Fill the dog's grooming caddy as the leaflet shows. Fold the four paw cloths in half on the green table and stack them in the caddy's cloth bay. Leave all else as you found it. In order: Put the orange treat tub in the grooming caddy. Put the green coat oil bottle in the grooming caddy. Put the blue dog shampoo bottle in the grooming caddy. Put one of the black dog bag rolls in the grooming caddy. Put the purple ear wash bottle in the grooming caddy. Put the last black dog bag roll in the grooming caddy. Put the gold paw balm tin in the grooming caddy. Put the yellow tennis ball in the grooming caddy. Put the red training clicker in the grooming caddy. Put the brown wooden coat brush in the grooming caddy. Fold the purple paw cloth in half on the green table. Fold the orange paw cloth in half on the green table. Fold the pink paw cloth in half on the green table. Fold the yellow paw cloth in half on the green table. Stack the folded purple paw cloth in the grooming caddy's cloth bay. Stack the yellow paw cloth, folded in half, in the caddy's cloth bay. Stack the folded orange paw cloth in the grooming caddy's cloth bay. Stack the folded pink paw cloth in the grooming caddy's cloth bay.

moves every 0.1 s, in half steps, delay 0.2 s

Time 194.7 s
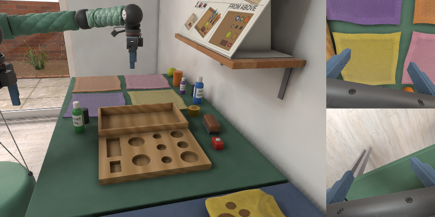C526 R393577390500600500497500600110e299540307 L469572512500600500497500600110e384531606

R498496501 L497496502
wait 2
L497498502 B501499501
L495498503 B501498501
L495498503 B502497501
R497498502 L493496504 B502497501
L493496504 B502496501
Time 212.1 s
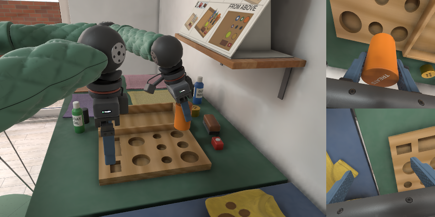C526 R474577356500600500474500597110e401540255 L524585406532594509475500597053e438538509

L514522439
L509532459
L506536475
L500536486
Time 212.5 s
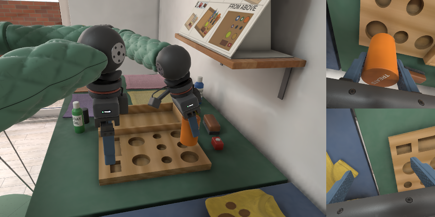C526 R474577356500600500474500597110e401540255 L528589392533594509475500597053e440540494

L499526491
L500516496
L498508497
L497502499
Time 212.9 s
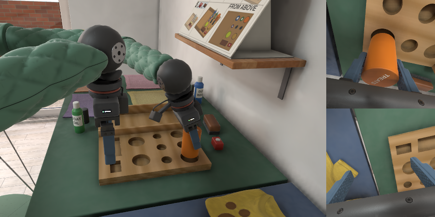C526 R474577356500600500474500597110e401540255 L528596390533594509475500597053e440544491

hold
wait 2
L496496500
L496498500e500502481
L494500502
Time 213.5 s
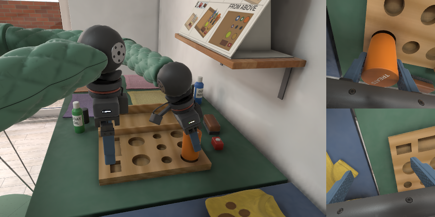C526 R474577356500600500474500597110e401540255 L528597390533594509475500597053e440545491

L496502500
L497506502
L498506501
L497506502
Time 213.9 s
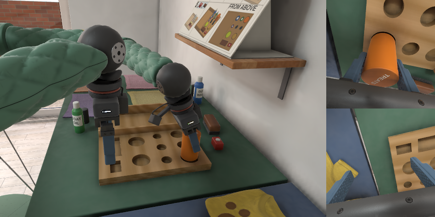C526 R473577356500600500474500597110e401540255 L528598389533594508475500597053e440545491

L497506502
L497506502
L498506501
L498506501
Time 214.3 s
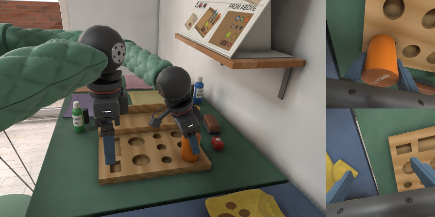C526 R474577356500600500474500597110e401540255 L528600390533594509475500597053e440545491

L498506501
L496506500
L497496502
hold
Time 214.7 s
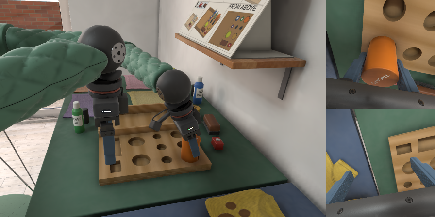C526 R473577356500600500474500597110e401540255 L528602390533594509475500597053e440547491

hold
hold
hold
hold
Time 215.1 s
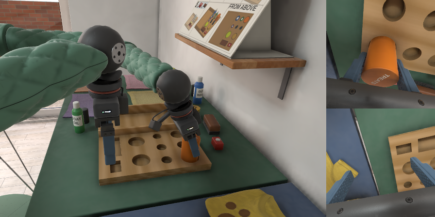C526 R474577356500600500474500597110e401540255 L528602390533594509475500597053e440547491

L497496499500500500515
hold
hold
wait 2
L497490502
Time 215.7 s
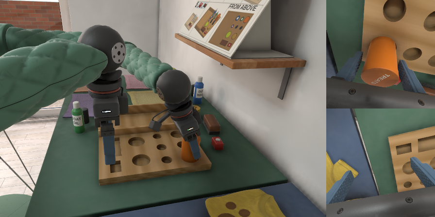C526 R474577356500600500474500597110e401540255 L528602389533594509475500597068e440547491

L494484502
L488472500
L485462498
L481448496
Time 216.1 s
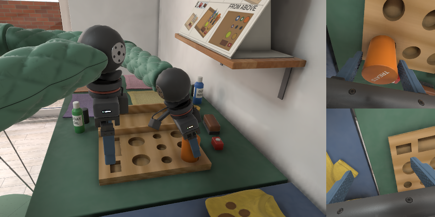C526 R474577356500600500474500597110e401540255 L527599389533594509475500597068e440546492

L476440499
L472436515499502498500e500470512
L470440538501504497500
L471458566500508496500
